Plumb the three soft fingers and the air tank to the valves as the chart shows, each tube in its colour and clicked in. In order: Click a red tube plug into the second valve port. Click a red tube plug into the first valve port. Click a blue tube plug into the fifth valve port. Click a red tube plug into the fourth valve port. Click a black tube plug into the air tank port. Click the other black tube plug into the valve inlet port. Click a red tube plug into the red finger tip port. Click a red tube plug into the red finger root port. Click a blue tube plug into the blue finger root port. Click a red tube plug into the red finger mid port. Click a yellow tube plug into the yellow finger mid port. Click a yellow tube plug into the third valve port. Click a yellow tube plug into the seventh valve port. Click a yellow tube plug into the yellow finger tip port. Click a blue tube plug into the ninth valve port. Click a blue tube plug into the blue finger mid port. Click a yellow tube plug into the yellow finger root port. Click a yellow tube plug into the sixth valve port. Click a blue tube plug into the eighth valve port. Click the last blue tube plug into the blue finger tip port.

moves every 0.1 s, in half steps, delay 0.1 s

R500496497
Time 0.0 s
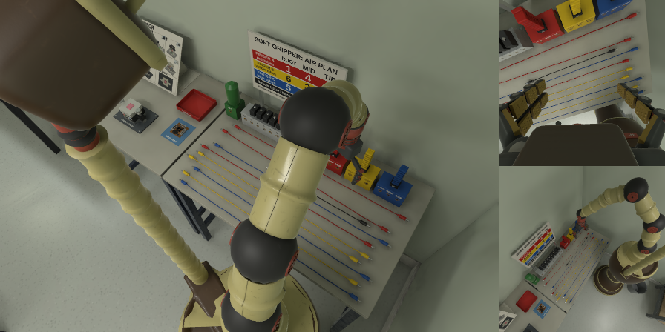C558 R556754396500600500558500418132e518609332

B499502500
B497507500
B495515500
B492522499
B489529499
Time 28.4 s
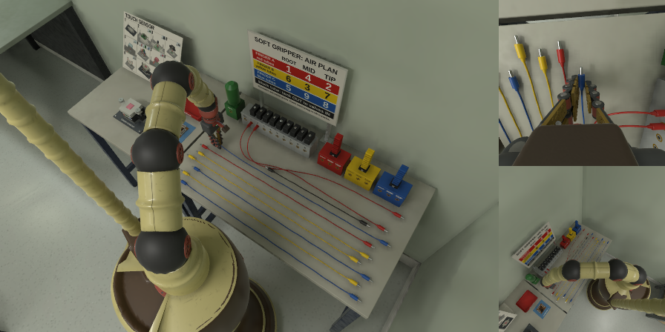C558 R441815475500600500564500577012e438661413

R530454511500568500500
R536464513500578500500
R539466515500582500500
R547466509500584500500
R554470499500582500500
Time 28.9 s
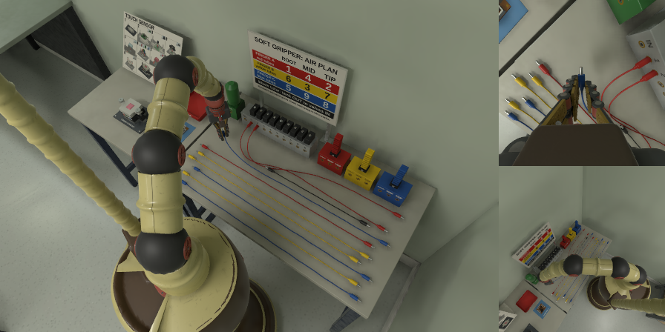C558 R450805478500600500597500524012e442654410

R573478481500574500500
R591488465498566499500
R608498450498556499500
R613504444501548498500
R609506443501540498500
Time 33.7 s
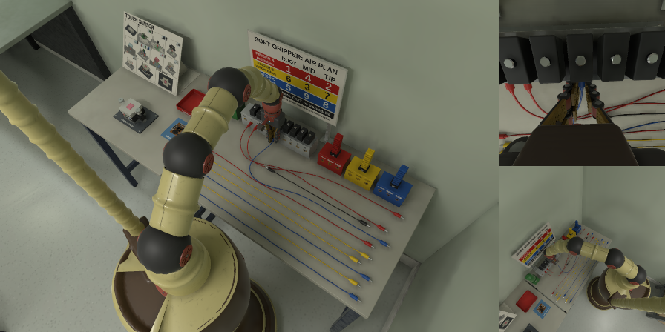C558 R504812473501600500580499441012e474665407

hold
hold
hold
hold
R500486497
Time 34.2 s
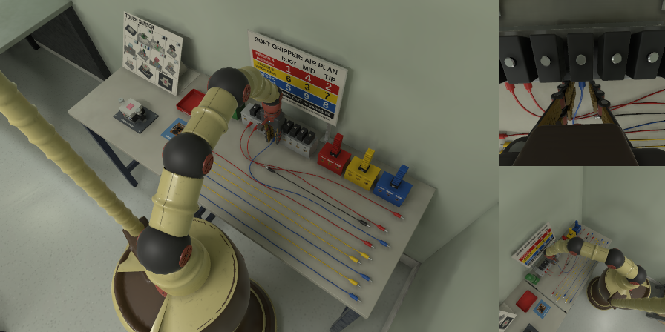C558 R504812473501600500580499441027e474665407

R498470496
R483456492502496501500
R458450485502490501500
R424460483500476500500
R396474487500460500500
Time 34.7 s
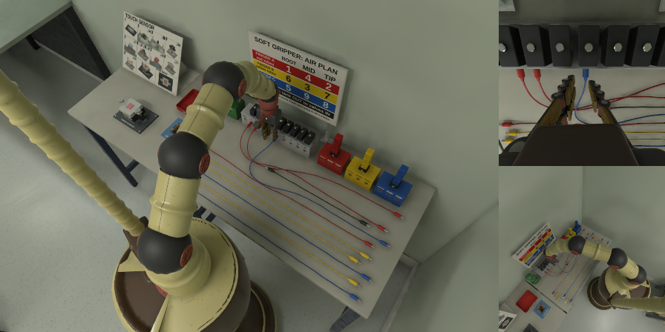C558 R496804471501600501585500447027e469655405

R385492491497444500500
R390500497497434500500
R396504502499426502500
R398506503502424501500
R398502503502424501500
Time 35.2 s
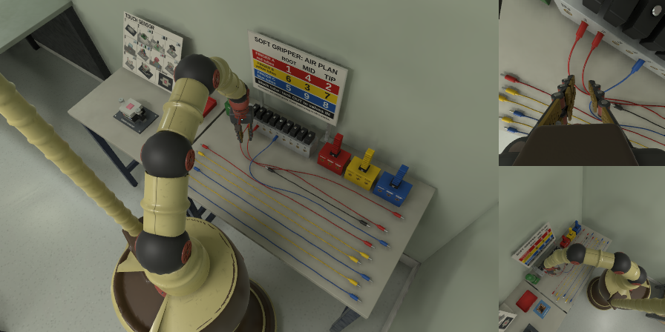C558 R468804472501600501600499503027e453651407

R398502503500424500500
R398504503499426502500
R399506505499428502500
R405508504500436503500
R410512501502448501500
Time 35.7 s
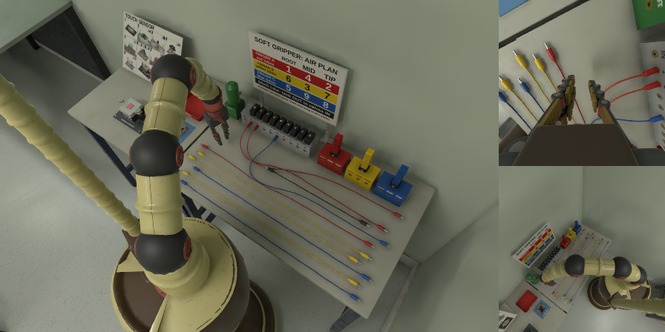C558 R445806474500600500581500559027e441652409

R420516498502462501500
R433516498502474501500
R451514497499484502500
R467508497499490502500
R481502498
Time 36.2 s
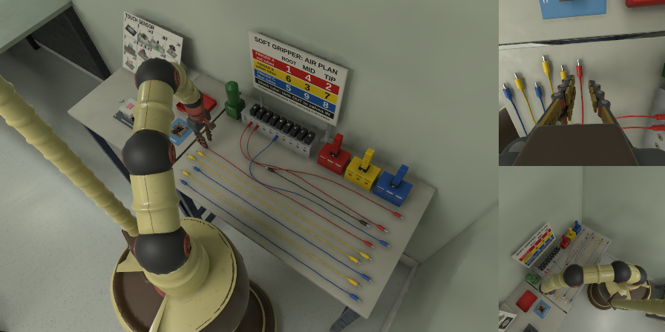C558 R428811474500600500562500578027e430656410

hold
hold
hold
hold
hold
R500512497501498498500
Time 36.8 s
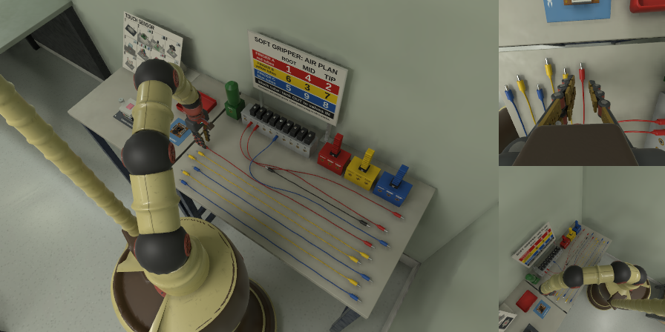C558 R426811474499600500561501579027e429657411

R500528497
R499542494
R500542497
R500534497
R500522497
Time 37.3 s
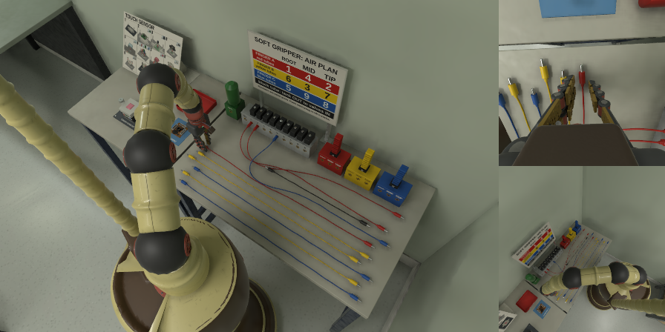C558 R426819474500600500561500580027e428663413

R500508497
hold
hold
R500498497501498498473
hold
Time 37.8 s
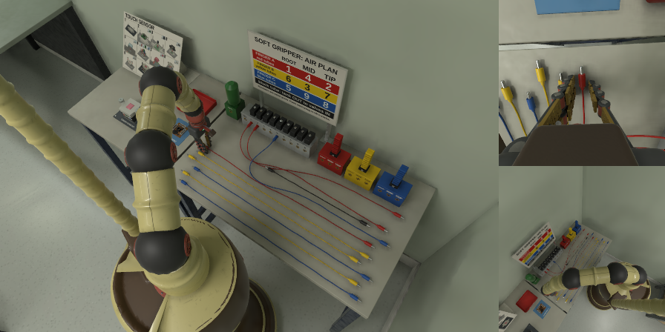C558 R426822474500600500561500580027e428665414

hold
hold
hold
hold
hold
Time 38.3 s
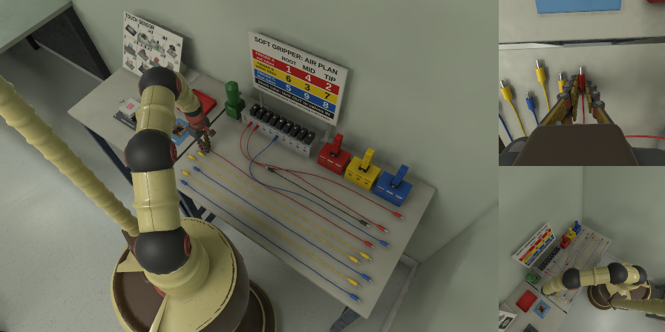C558 R426822474500600500560499580013e428666414

hold
hold
hold
R500482497
R500464497500502500500
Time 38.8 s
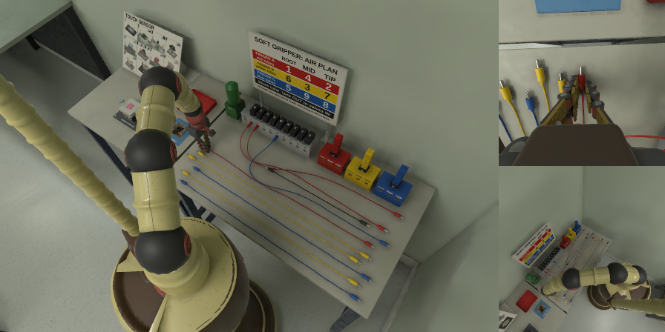C558 R426822474501600501560499580012e428665414

R506442502500512500500
R515434504499528502500
R530442514499550502500
R539456521500568500500
R547466524500580500500
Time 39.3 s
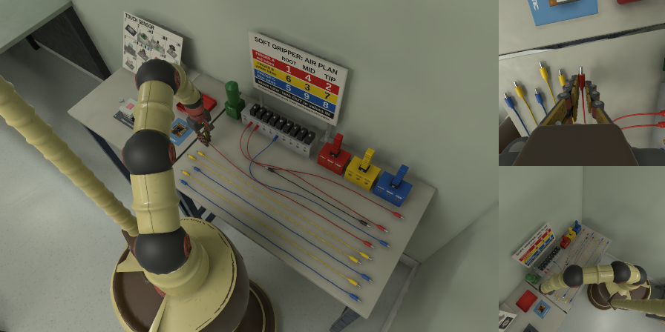C558 R429810476500600501574499567012e430657411

R549464528500582500500
R555466521500582500500
R564470510500580500500
R583480492500574500500
R603488477500566500500
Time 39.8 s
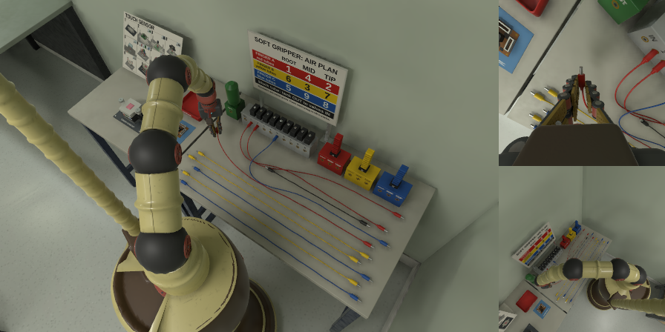C558 R445802482500600500600500495012e441654410

R616498459500556500500
R618502451500546500500
R615506445500540500500
R608508450500534497500
R596512466500528497500
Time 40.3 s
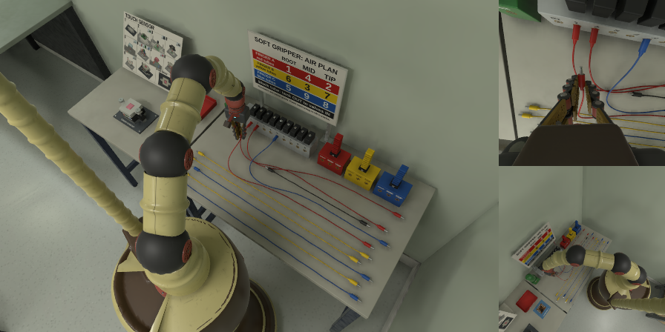C558 R474803471499600500588501452012e459652405

R581520485500522497500
R561530510
R544532525500506497500
R526526525501502498500
R513514516
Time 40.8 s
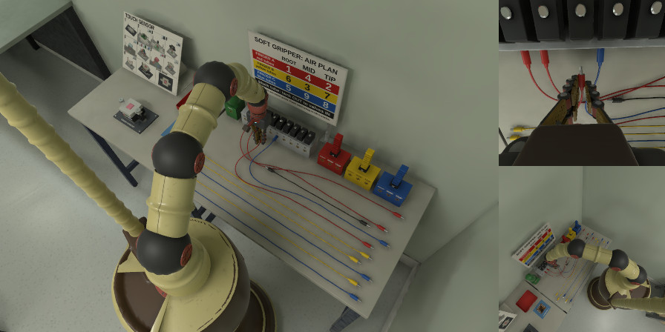C558 R491810470500600499580500441012e467659407

R505502507
hold
hold
hold
R500498497
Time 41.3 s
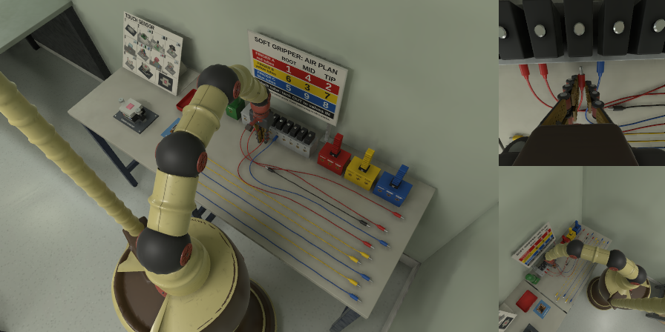C558 R493812473500600500580500440012e468662408

R501498498
R505496504
R508496509
R510496510
R509496507
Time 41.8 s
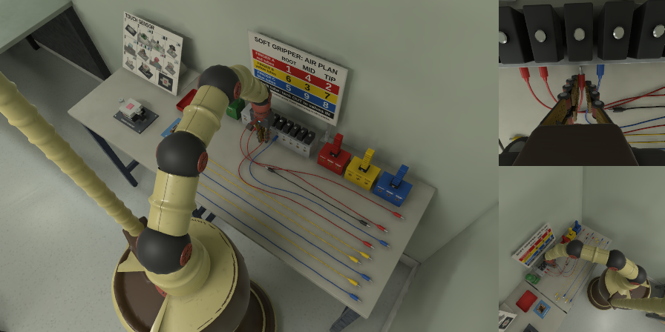C558 R494812474500600500580500440012e468663408

R508496509
R508494509500502500500
R509494512
R512494514
R515494517
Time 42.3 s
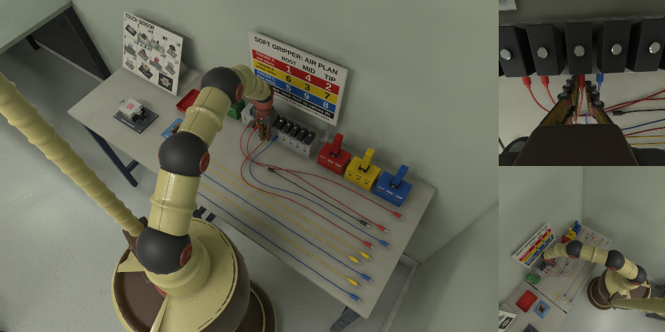C558 R496812477500600499580500440012e470666409

R516492518
hold
hold
R505494504
R500496500
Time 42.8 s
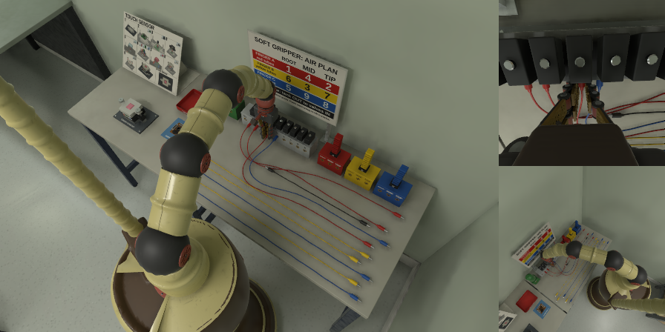C558 R497812478499600498580500440012e471668410

R500496497
R501496498501500498500
hold
hold
R498496496
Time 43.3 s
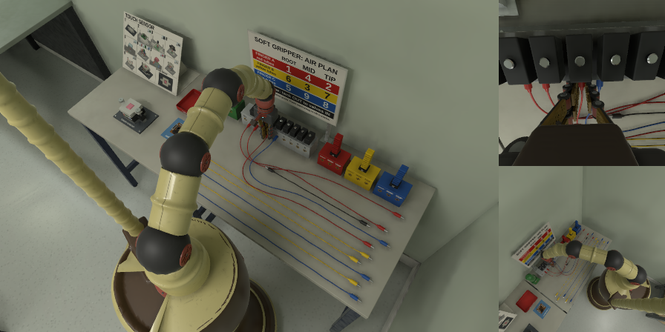C558 R497812478500600499580500440012e470667409

hold
hold
R500494497500500500500
R500494497500500500515
hold
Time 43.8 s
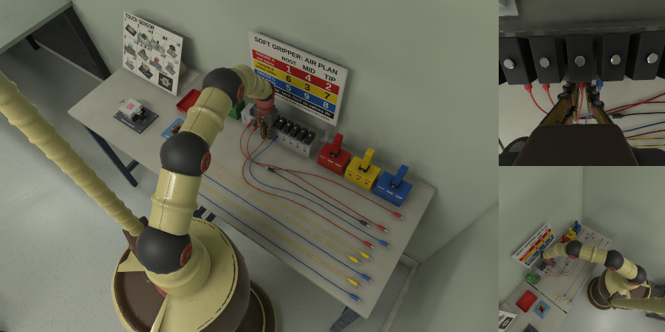C558 R497812478500600499580500440012e470667409

hold
hold
hold
R498498496
R498496496
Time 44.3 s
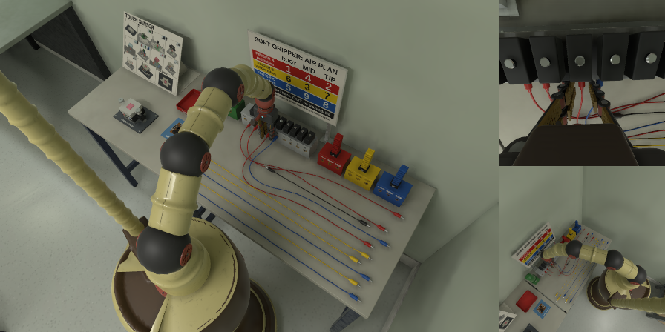C558 R497812478500600499580500440027e470666409

R498484496
R499468494
R503456474500506500500
R508454448500512500500
R524460417500520500500
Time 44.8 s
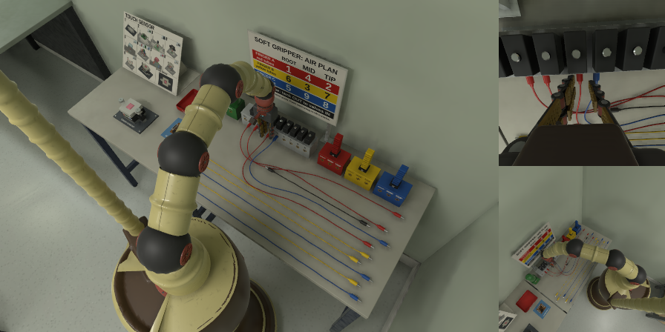C558 R497807475500600500578500438027e470662408

R545476395500530500500
R568490385500540500500
R584496390499546502500
R592498397499550502500
R595498402498550499500
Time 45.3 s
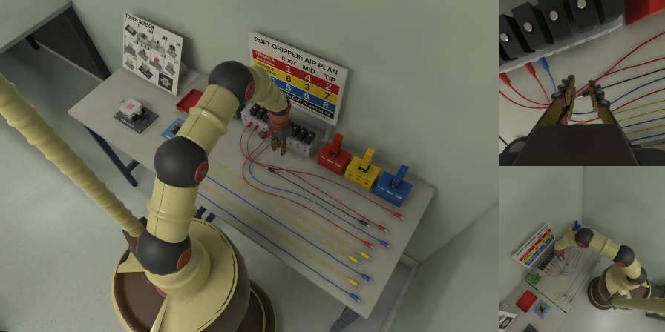C558 R512802449500600501555501417027e478649395

R597498400498550499500
R597496400498550499500
R597496400498550499500
R598496402498550499500
R598498402498550499500
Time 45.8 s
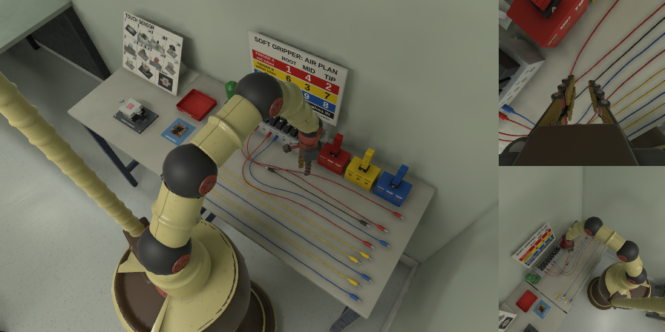C558 R537803424500600500513500401027e494646381

R599500400498550499500
R597500400498548499500
R597498400498548499500
R597498403498548499500
R594502406500548497500
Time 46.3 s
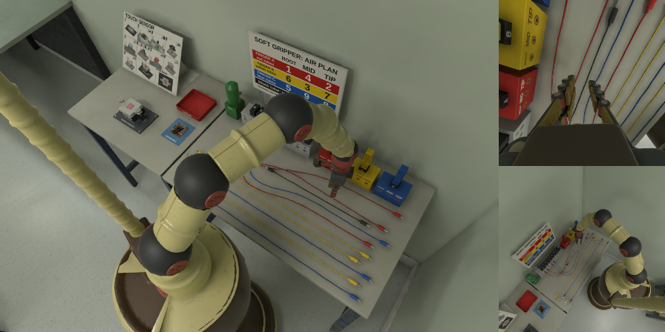C558 R561803399499600500470500405027e509647366

R584512413498542499500
R571518423498534499500
R555526437498524499500
R541526451500518497500
R528520468500512497500
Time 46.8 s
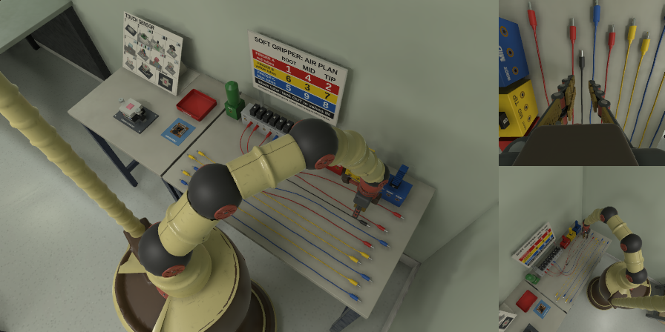C558 R580808379499600500442500419027e521654353

R518512481
R507504491498502499500
hold
hold
hold
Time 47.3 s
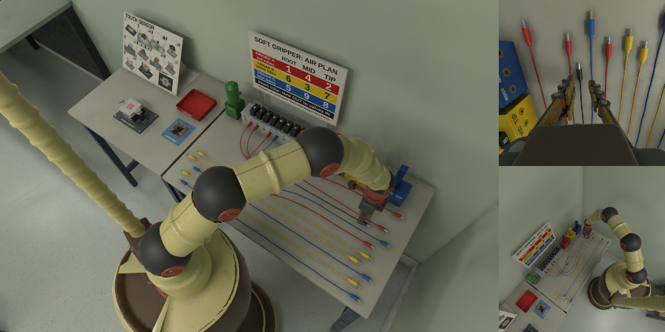C558 R583811375500600500438500422027e524658351

hold
hold
R497498500
hold
R497496500
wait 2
R499512502501498498494
R502528504
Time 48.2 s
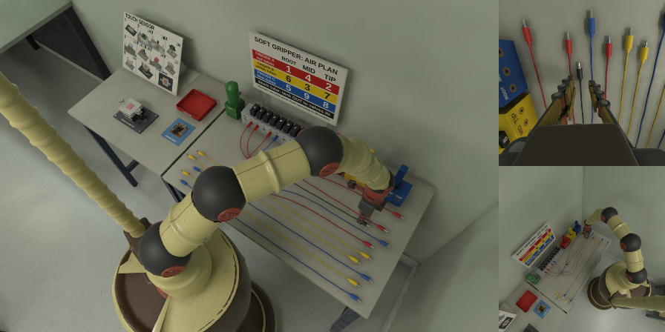C558 R583812375500600500439500421027e524658351

R502542504500498500500
R505542504500498500500
R502534501
R500522500
hold
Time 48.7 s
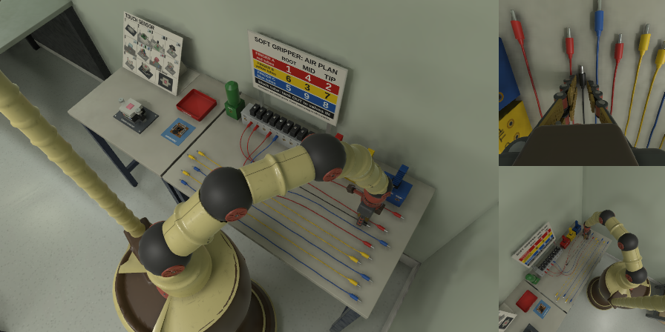C558 R585821376500600500440500420021e526666353

R494502498
hold
R496502499500500500479
hold
hold
hold
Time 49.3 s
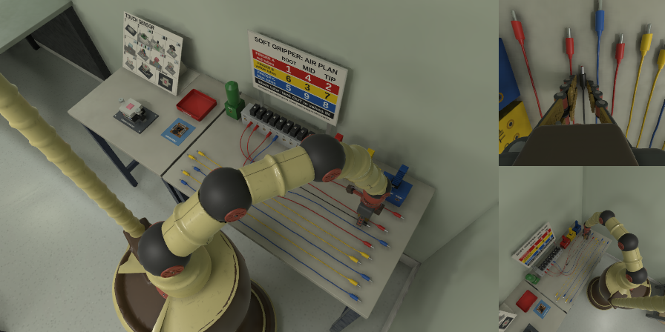C558 R584822376501600500440501420021e526667353

hold
hold
hold
hold
hold
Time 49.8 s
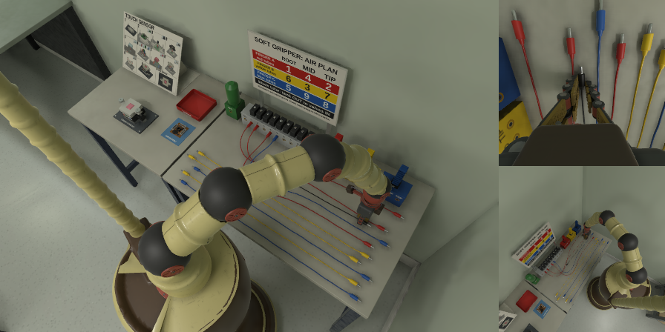C558 R585822377501600500440501420013e526667353

hold
R495486496
R499468494
R517442485
R535424472
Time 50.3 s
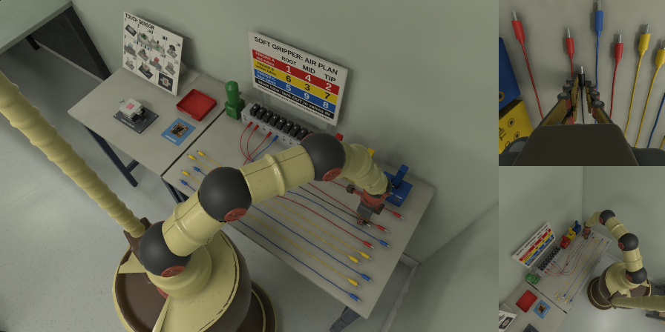C558 R584820376501600500440500420012e526665352

R549418457499498502500
R552420450
R533404455499496502500
R504382465499492502500
R473366479499490502500
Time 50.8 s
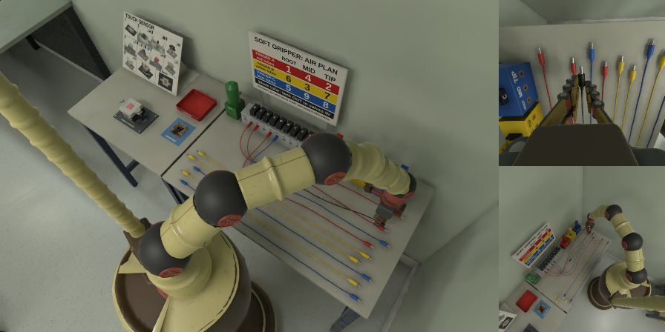C558 R595797365500600500441500419012e523648342

R454364487499490502500
R448366492499488502500
R445370495499488502500
R444372497499488502500
R443372498499488502500
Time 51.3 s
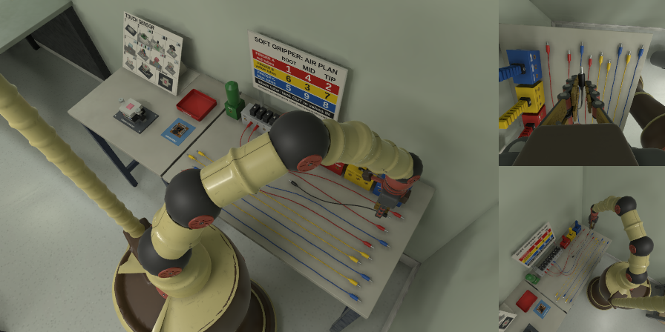C558 R586766362501600500449500414012e510627338

R441372497499488504500
R441370497499488504500
R441370497499490502500
R442372495499490502500
R445382495500490503500
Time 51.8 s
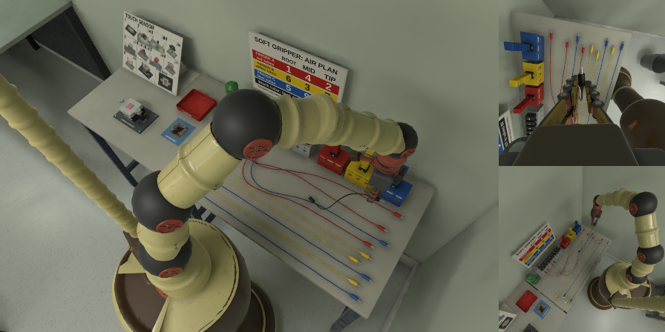C558 R572734362501600500458500409012e488607332

R451392497499490504500
R461414497498492503500
R470430499499494502500
R478454498
R486470499500496503500
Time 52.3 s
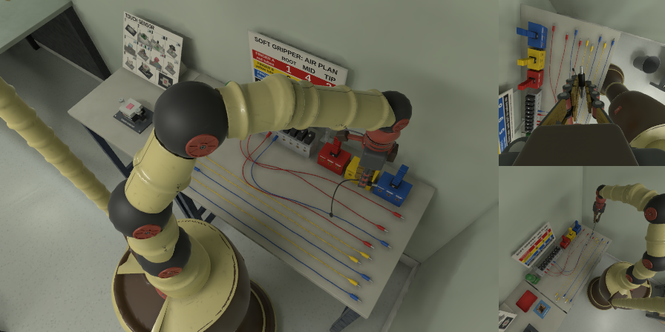C558 R561709361500600500465500406012e471597327

R491484498
R497494498500500500500
R498498499
hold
hold
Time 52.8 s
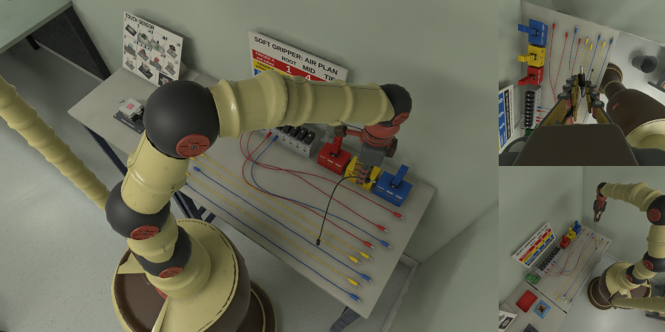C558 R560706361500600500466499406012e469596327

hold
hold
hold
hold
hold
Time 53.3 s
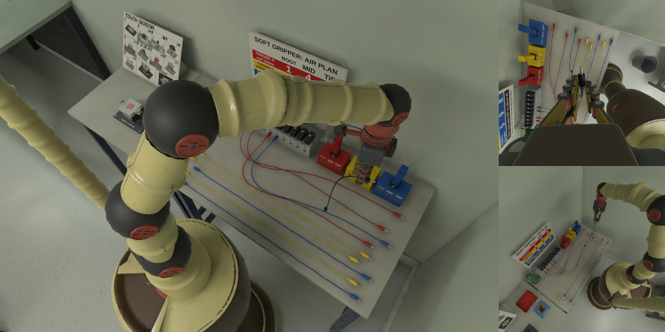C558 R560706361500600500466500406012e469595327

hold
hold
hold
R489498504500494500500
R476500511500488500500
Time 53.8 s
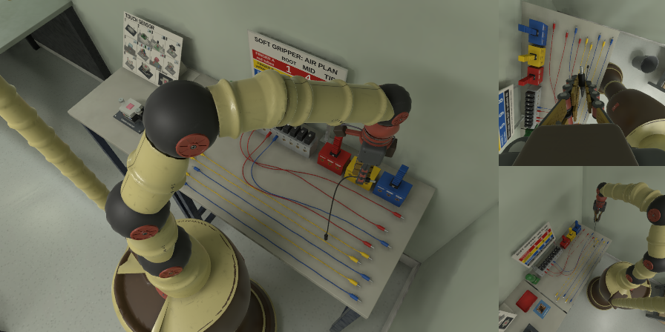C558 R560706361500600500466500406012e469595327

R455502525500476500500
R436502539500464500500
R415506553500454500500
R402508560502448501500
R396510563502444501500
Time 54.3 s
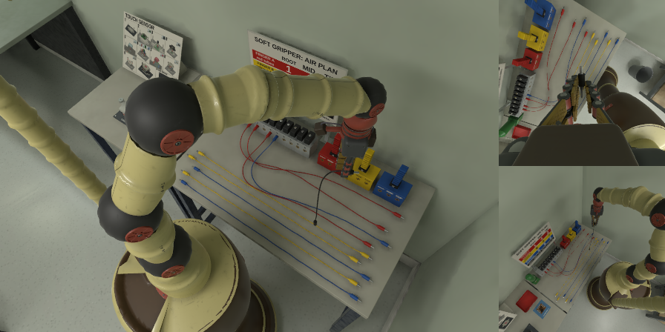C558 R548707369500600499490499401012e461594327

R399510563502442501500
R402510563502444501500
R403512561502448504500
R406516558502456504500
R409520558500466503500
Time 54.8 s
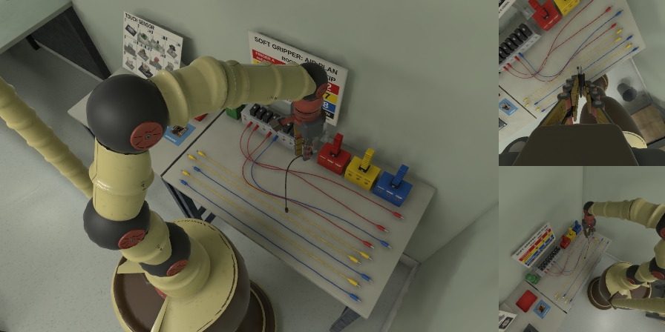C558 R522711387501600499538499408012e450592327

R411524557502476501500
R411528557503482502500
R413532556503486502500
R413534556502488501500
R413536556502490501500
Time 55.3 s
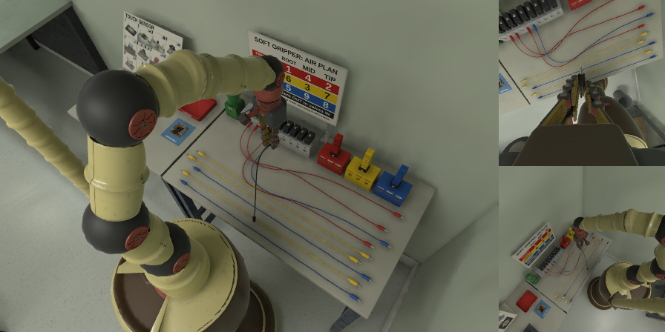C558 R499718403501600499558499418012e446593331

R413536559503492502500
R410536559502492504500
R409536561502492504500
R408538562502492501500
R406538564502492501500
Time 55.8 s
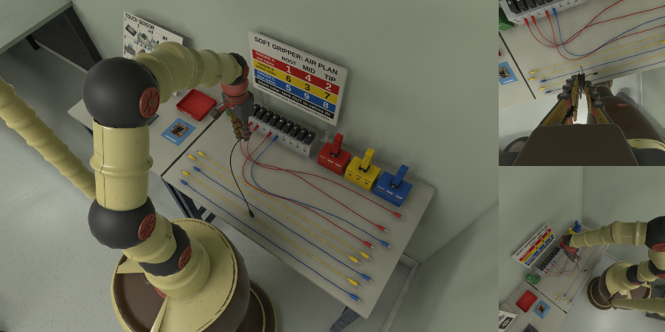C558 R477728419501600499564499424012e445595341

R401540564503492502500
R400540566503492502500
R398542567503490502500
R398542567503490502500
R397542569503490502500
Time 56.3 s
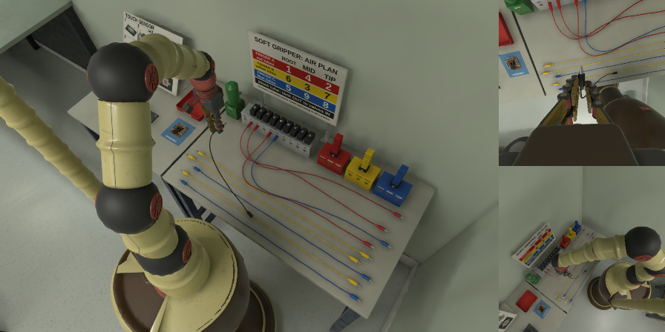C558 R452739436501600499571499429012e440601357

R399540570502492501500
R399540570500492503500
R401544570502490504500
R418556575507490508500
R440570580510492510500
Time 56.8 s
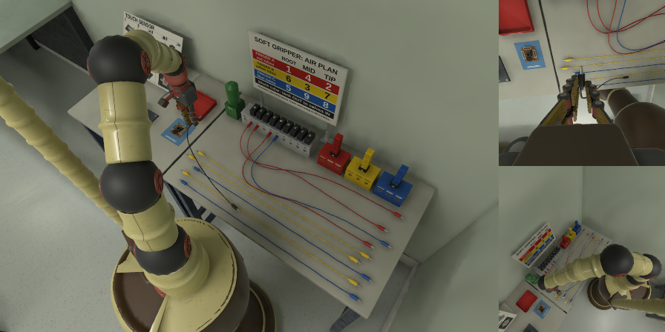C558 R427750455501600499577499436012e430612376

R477584581515494517500
R511594580518496522500
R540596575521498525500
R554594571521500525500
R560592566521500525500
